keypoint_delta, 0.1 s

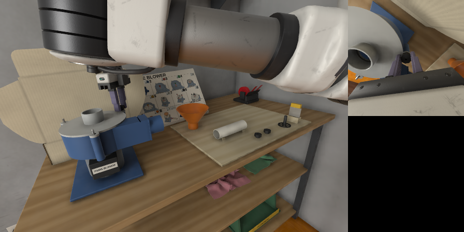R -207 159 545, 0 100 -1, 32 1 95, 25. Base. Camera 362, -3 36 93, 100 9 0

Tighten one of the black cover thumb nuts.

R500500499502500529501500472 B500500500
